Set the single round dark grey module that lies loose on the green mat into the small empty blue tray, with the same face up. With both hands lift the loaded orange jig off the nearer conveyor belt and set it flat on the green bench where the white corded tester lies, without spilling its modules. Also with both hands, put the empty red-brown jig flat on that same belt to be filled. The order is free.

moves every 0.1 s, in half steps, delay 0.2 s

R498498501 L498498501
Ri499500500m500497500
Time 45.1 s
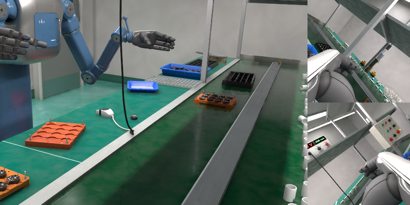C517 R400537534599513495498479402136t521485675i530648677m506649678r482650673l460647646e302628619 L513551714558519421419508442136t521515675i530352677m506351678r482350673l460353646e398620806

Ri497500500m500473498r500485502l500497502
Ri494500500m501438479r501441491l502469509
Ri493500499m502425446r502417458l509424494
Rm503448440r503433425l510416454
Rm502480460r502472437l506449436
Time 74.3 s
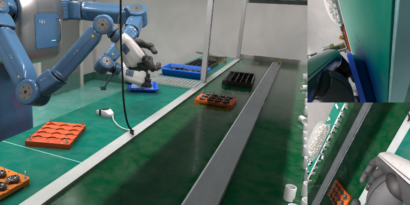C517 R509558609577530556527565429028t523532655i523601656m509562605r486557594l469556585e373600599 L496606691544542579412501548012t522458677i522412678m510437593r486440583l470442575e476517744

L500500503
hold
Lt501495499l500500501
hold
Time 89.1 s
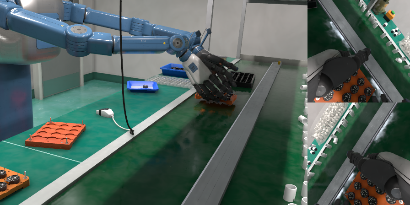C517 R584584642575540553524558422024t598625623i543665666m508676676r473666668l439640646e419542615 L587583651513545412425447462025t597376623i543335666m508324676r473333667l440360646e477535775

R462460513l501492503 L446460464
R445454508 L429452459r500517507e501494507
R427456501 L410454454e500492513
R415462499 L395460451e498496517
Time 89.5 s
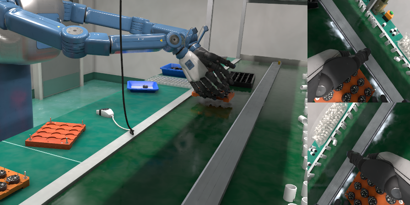C517 R578579641576540552523557421024t598625623i543665666m508676676r473666668l439640646e416542608 L582579650514545412425447461025t597376623i543335666m508324676r473334668l439360646e477534778

R408474496 L389474450
R408484496r502488505 L388482448
R407492495e436532428 L386492450l502506502
R407492495l501493503e433528431 L386494450489504506500
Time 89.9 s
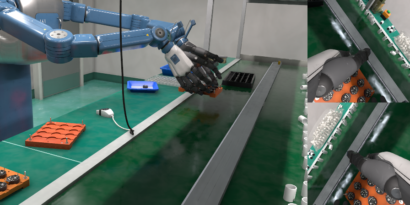C517 R560574636576540551522557421024t598625623i543665666m508676676r473666668l439640646e405545589 L564573645515545412425447461025t597376623i543335666m508324676r473335669l439360646e476530784

R404494494e431528435 L385492448r501516505
R405494493e429526439 L385492448
R405494493r502487506 L385494448
R405494493 L385494451
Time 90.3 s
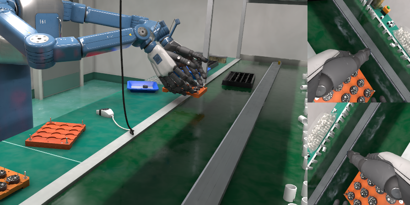C517 R540574630576540551523557421024t598625623i543665666m508676676r473666668l439640645e391549574 L544573639515545412425447460025t597376623i543335666m508324676r473335668l439360645e476532786

R405494493512494496500 L386494452e494552477
R405492493r502486506 L388494451l502505503e486586470
R405494493 L389496453e477614462
R407496492r502485505l502491504 L389496453r500517506e470626455
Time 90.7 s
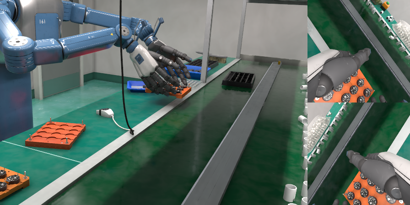C517 R520574625576540551523557421024t598625623i543665666m508676676r473667668l439641645e376551561 L524573633515546412425447460025t597376623i543335666m508324676r473334668l439360645e476535785

R407502492 L390500454r500517507e460630450
R411508494 L394510456e451634444
R425526498r501486505 L409528459l502506502e442634449
R444542503l501492503 L430544466r500518507e435630460
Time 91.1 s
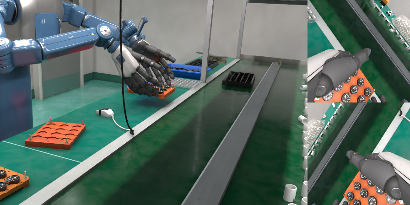C517 R500575619576540552523557421024t598625623i543665666m508676676r473665668l439640646e359552551 L504574627514546412425447460025t597376623i543335666m508324676r473334668l439359646e471556777

R469546512 L455548475485500504500e439608474
R485538517 L470540481e453574489
R496526521l502493503 L479526483r501519507e470544498
R499518521e493534511 L485516484
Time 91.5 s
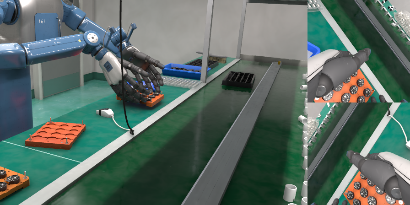C517 R490583616575540552524557422024t598625623i543665666m508676676r472666668l439640646e346554547 L493583624514546412425447461025t597376623i543335666m508324676r472334668l439359645e461577770

R505508522l502493502 L486506486
R505502522 L488500484
R506500521513498494500l500494502
Rl500495502
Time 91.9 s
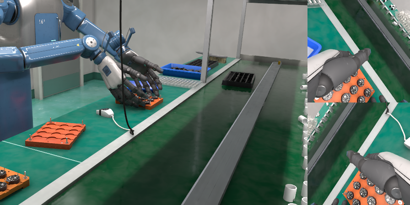C517 R489587616575541552524557421024t598625623i543665666m508676676r475665668l440639646e344557547 L492587624514545412425447461025t597376623i543335666m508324676r473334668l439359645e458581770

Rr499487506l499495502 Lr501520507
R505498516 L491494489l502507503
R504498505r498487505l499496502 L499492498
R503496495r498488505 L507492505l502506503
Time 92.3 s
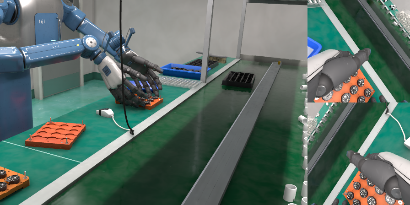C517 R488587616575540552524557421024t598625623i543665666m508676676r475664669l440639646e344557547 L492587623514545412425447461025t597376623i543335666m508324676r473334668l439359645e458581770

R500494487l500498501 L509490511
R496488485r499492503 L508486514r502514505l501501501
R493482485r500495502l500503499 L506480518r502510503l499497499
R493472488r501498501l500504498 L505474516r501504501l498495498
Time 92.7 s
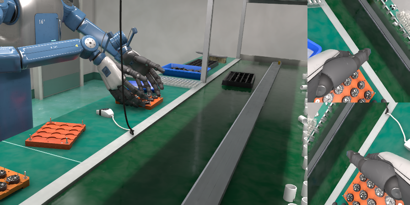C517 R489586613575538554525559423024t598625623i543665666m508676676r472659671l439635648e341557546 L494586625513544411425446462025t597376623i543335666m508324676r472342671l441365648e458582773

R495466494r501501500l500504498 L503476510r500490497e506488508
R498450497r501507497 L501464504r499485495l499497498e512480499
R496430495r501508496 L500452503r499487495l500499499
R481428476r500507497e486460483 L495440494
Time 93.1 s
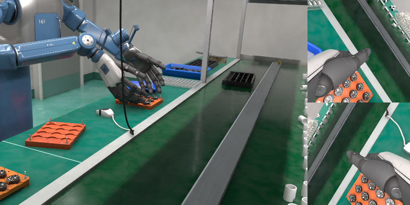C517 R487581610575536555526561425024t598625623i543665666m508676676r472657672l439640646e338555545 L495581628512541410426444464025t597376623i543335666m508324676r474344672l439361646e459581776

R461444447e453456476 L488432479
R444468419500498503500e421454471 L478440459500502500500
R438486406501494504500e405456473 L466464438500504500500
R437494404501492507500e406454478 L459488425500508500500
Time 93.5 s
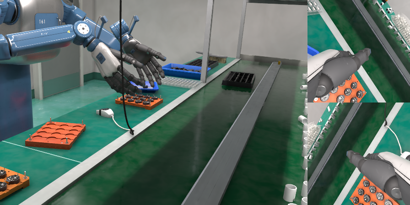C517 R483569603576536555526561425024t598625623i543665666m508676676r473665669l439640645e334548541 L494570625512541410426443464025t597376623i543335666m508324676r473335668l439360645e462576772

R440498405500490510500 L459498423500510500500
R442494403501488512500 L460498427500510500500e495496435
R441494406501486512500 L459498428500512500500e493494437
R442492403500488513500 L456496428499512498500e492494438
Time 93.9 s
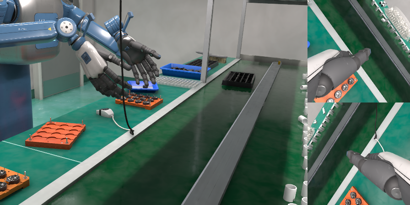C517 R470568584570539559526563427024t598625623i543665666m508676676r473665669l439640645e315538537 L486567610507542409424443468025t597376623i543335666m508324676r473335668l439360645e462574758

R440492405500488513500 L455496426497512500500e490496436
R443492405500488513500 L457498427498512501500e489494435
R443496405500488513500 L457498427500512500500e486492434
R444496407500488513500 L457496427500512500500e485490436
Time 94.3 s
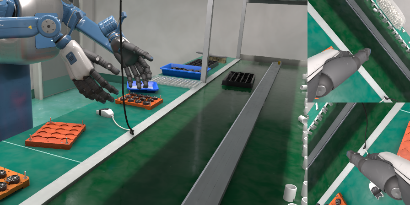C517 R458568565562544565527566430024t598625623i543665666m508676676r473665669l439640645e301530536 L477567594500541409421444475025t597376623i543335666m508324676r473335668l439360645e461573745

R441496406500488513500 L457496427499512498500e484490434
R441494406500490513500 L457496427499512498500e482490435
R442494408500490513500 L457496427500512500500e479488435
R444494407500488513500 L457496427498510501500e479484435
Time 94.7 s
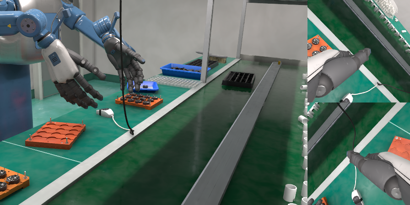C517 R447568548553548570527569433024t598625623i543665666m508676676r473665669l439640645e294526536 L469567581492541409420443481025t597376623i543335666m508324676r473335668l439360645e458571732

R444496407500488513500 L457496427500510500500
R444498407501488514500 L457500427499512498500e483474440
R442500408501488514500 L456504428499512498500e495452445
R444504409500488513500 L459510428500510500500e504432451
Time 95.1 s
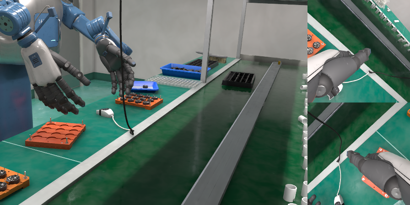C517 R434567526542552575525572436024t598625623i543665666m508676676r473665669l439640645e292525536 L459567563484542411418443488025t597376623i543335666m508324676r473335668l439360645e455568720

R445512411499490511500 L458516431500510500500e503426449
R446520415499492508500 L463520437500508500500e497434451
R449526423499496506500 L469522448e491446453
R456526438 L477518462e488458459
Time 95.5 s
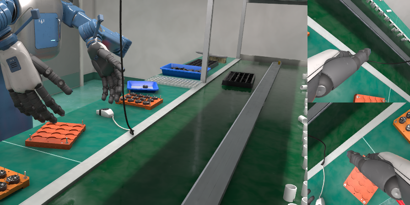C517 R422569507532554578524575439024t598625623i543665666m508676676r473665669l439640645e296525536 L450570548477541412418443495025t597376623i543335666m508324676r473335668l439360645e454556710

R468518456 L485512474e488466466
R481510476 L492506486e491478479
hold
R498500501498500501500
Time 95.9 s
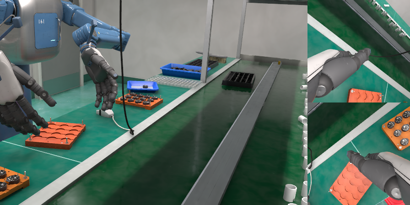C517 R413574495530554579524576439024t598625623i543665666m508676676r473665669l439640645e297526536 L446574539476541412418443496025t597376623i543335666m508324676r473335668l439360645e453547703

hold
hold
R500496503
hold
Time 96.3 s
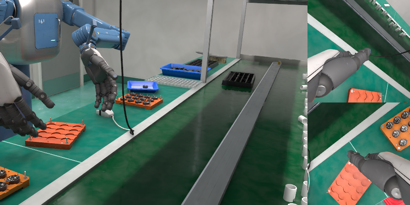C517 R413575495530554579523576439024t598625623i543665666m508676676r473665669l439640645e298526536 L446575539476541412418443496025t597376623i543335666m508324676r473335668l439360645e453546702

R499494506
R501494507 L502498506
hold
hold
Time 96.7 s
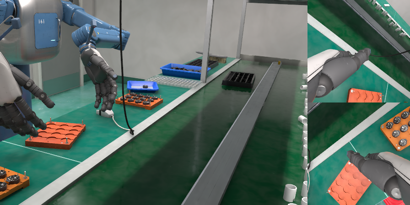C517 R413575495530554579523576439024t598625623i543665666m508676676r473665669l439640645e298526536 L446575539476541412418444496025t597376623i543335666m508324676r473335668l439360645e453546702

hold
R501508504 L498508504e497498492
R502520506 L501520507e502494499
R503536508500498500500 L505536509e504492502
R503542508 L506542511e500504500
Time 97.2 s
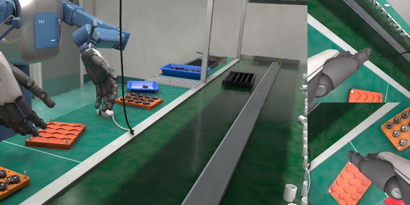C517 R413575495530554578523576439024t598625623i543665666m508676676r473665669l439640645e298526536 L446575540476541412418444496025t597376623i543335666m508324676r473335668l439360645e453546702

R503542508 L503542508e494514499
R499532506 L502534506e492518496
R498522504 L500524503
R497516502 L498518504
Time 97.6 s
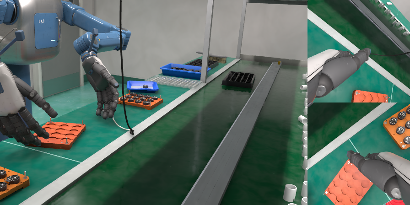C517 R414584496529554579524576439024t598625623i543665666m508676676r473665669l439640645e298528536 L448584541476541412418444496025t597376623i543335666m508324676r473335668l439360645e454546704

R498510504r500501499
hold
R501508504m498503499r498503498 L500506500r497498499
Rm498504498r498504498 Lr496497499l497498499
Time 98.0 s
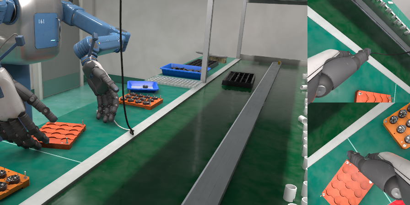C517 R414586496529555578524575438023t598625623i543665666m509674677r474663670l439640645e298529536 L448587541476542412417444496025t597376623i543335666m508324676r475336669l441361646e454548704

Rm497505498r498505498
R500504513m497506497r498506498 Lr495496498l496497499
R501498524m497507497r498507497 Lr495495498l496497498
R500498536504502502500
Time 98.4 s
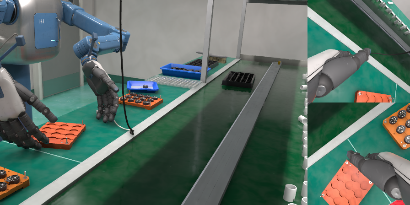C517 R414587496530556577524574437022t598625623i543665666m509673678r474662669l439640645e298529536 L448587541477542412417445495025t597376623i543335666m508324676r475337669l441361646e453548703

R498500540506508501500 Lr495495497
R495504542507516499500r499499500 Lr495494497l496496498
R494504548507522499500m497497502r501497501
R493504556508528501500m498496502r499494503 Lr494494497
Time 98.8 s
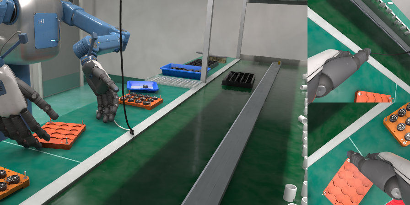C517 R415586501531557576522573436027t598625623i543665666m509681674r472669667l439640645e293527536 L448587541477543412417445495025t597376623i543335666m508324676r474337670l440361646e453548703

R496504562510530500500m498495502r499493504 Lr494494497
R500502564510532500500m497495502r499493504
R504502563508532501500m498496502r499493504 Lr494494496
R507502563508532501500m499496502r498493503
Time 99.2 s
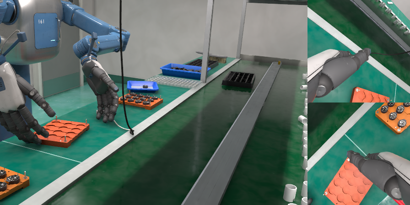C517 R414586509545557569511573432025t598625623i543665666m507679675r474669666l439640645e281523538 L448587541477542412417445495025t597376623i543335666m508324676r474336669l439360646e454548703

R510502561507530499500 Lr494493496l496496497
R512502560506530498500m500498501r499495502
R514500560506530498500
R517500558506530498500
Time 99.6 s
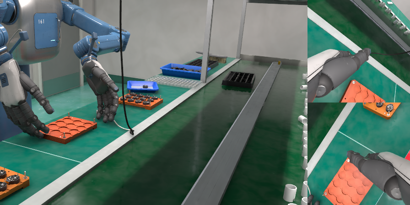C517 R416586519559557558496574432023t598625623i543665666m507675676r472665669l439640645e274518540 L448587541477542412417445496025t597376623i543335666m508324676r473336668l439360646e454548703

R521500552506528498500m500499500 Ll497497498
R519500544506522498500m501500500
R516500533506516498500
R509500521506510498500m501501500
